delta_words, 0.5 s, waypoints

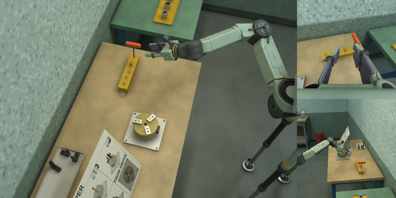R 30 1142 998, -73 53 42, 50 0 87, 40. Base. Camera 1351, 1 84 54, 100 -1 0

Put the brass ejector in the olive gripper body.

R left 66 down 101 away 30 tipaway 0
